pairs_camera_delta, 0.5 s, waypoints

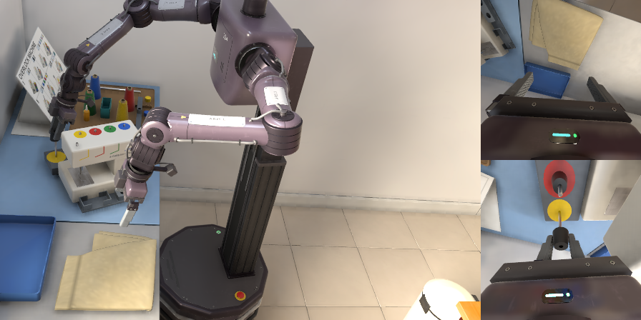R -657 -94 1791, -44 82 38, 60 58 -56, 30. L -312 119 1340, -43 69 58, 25 71 -66, 110. Base. Camera 1282, 18 -77 -61

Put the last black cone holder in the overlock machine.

R: position x=-1 y=+10 z=+8 grip=-30 | L: position x=+0 y=+0 z=+0 | base forward=+0 left=+0 turn_left=+0.0
